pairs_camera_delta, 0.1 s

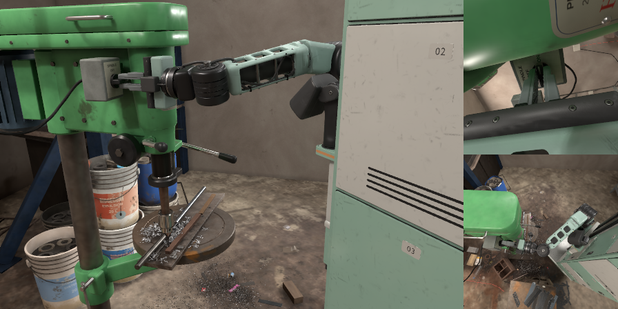R -247 -171 854, -91 -11 40, 3 95 31, 11. Camera 627, -2 -95 -31

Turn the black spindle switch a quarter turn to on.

position x=-1 y=-2 z=-4 rotation rx=-0.9 ry=-0.6 rz=+0.4 grip=-10
